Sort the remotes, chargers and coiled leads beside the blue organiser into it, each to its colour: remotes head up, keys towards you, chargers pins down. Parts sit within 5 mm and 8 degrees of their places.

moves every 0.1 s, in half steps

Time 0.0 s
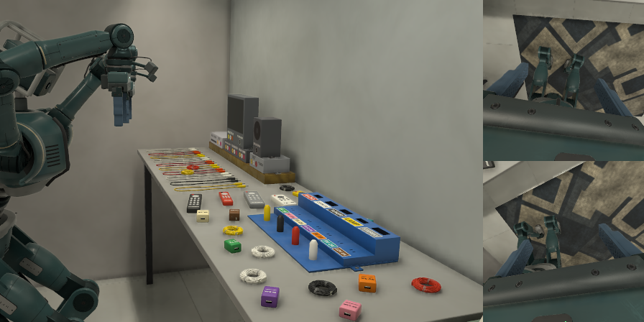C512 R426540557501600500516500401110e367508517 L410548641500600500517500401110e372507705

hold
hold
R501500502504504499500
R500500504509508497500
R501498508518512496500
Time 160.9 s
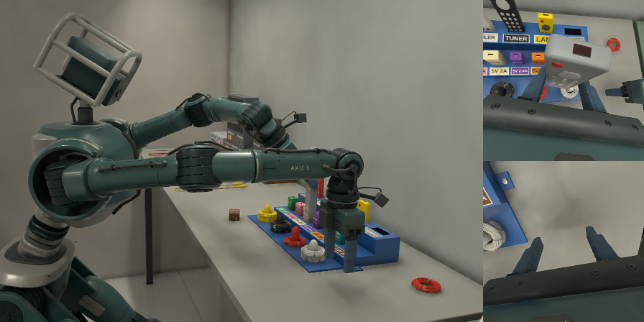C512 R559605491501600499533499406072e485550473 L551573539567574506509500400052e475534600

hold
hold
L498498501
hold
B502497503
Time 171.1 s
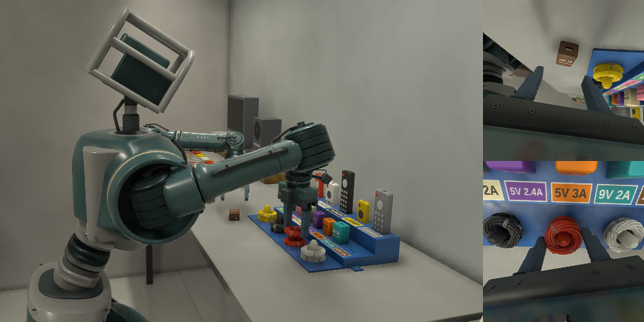C512 R542612554502600500556499417059e538540479 L500605613502571430600500503064e424564652

R500526500
R500512500
hold
hold
R500500500
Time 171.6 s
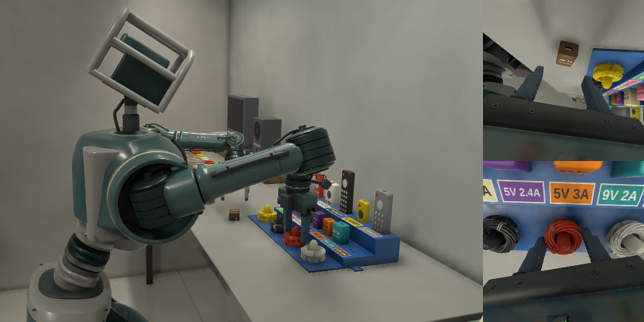C512 R542614554502600500556499417059e539542480 L500605613502571430600500503064e424564652

R500500500500500500513 L499502498
L501524491
L501546480501502502500
L501552478
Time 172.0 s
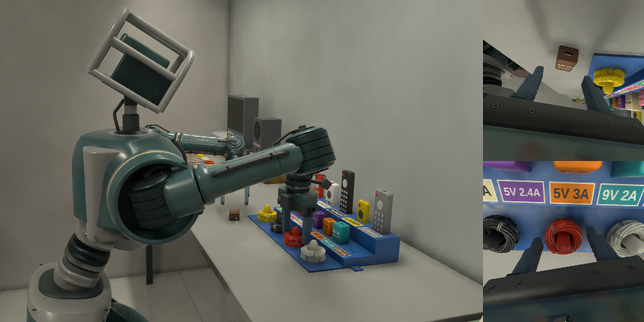C512 R542614554502600500556499417072e539542480 L500610611501572430600500502064e425565652

L500542483
L500530487
L501520491
L500512496
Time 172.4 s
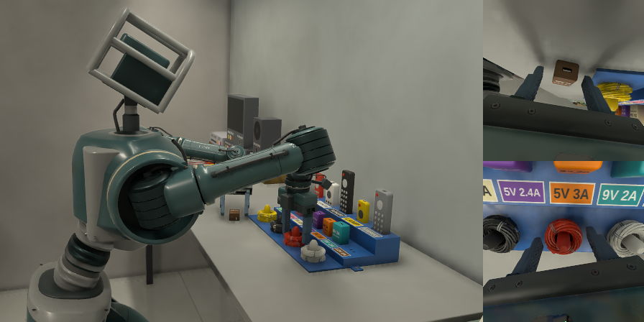C512 R542614554502600500556499417072e539542480 L500617608501572430600500502064e426567652

hold
hold
hold
L500498500500500500460
L500498500500500500460
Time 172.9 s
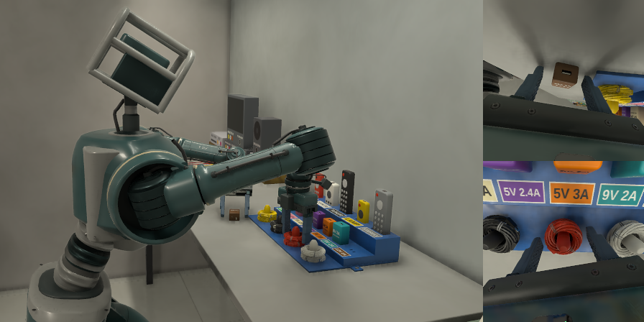C512 R542614554502600500556499417072e539542480 L500617608501572430600500502061e426567652

L500500500500500500460
L500500500500500500460
L500500500500500500460
L500500500500500500466
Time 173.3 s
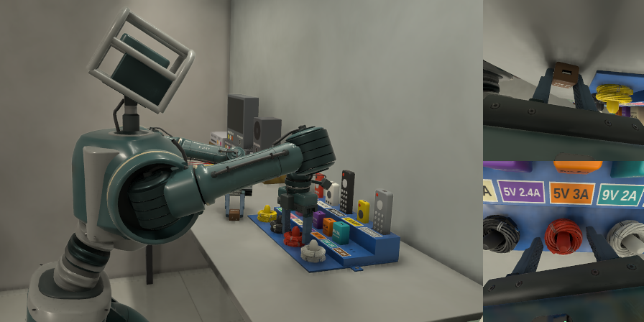C512 R542614554502600500556499417072e539542480 L500617608501572430600500502033e426567652

hold
hold
R500492500 L497492499
R500474500 L492478496502502499500
R500456489 L483460489510508498500
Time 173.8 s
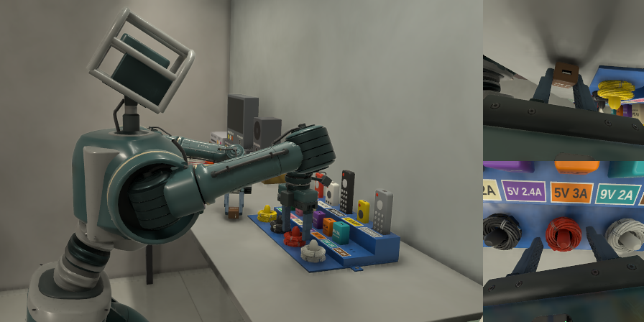C512 R542611554502600500556499417072e539541479 L499614607500573431600500501032e425566652

R501444468e493466464 L476448475519516499500
R499446441e492464439 L476446458527522499500
R499452415e492470414 L489450442531524497500e542470499
R499462398e490482397 L506456436531524497500
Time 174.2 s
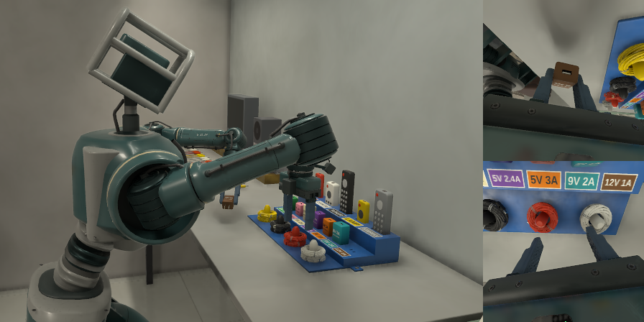C512 R542600540502600500556499417072e537534467 L496603598492585447599500485032e428562652

R500466389e484488388 L521462430530526495500
R501472387e478496389 L532470431530526493500
R499474387e472502391 L538476430529526491500
R499478387e465510394 L542480434530524489500
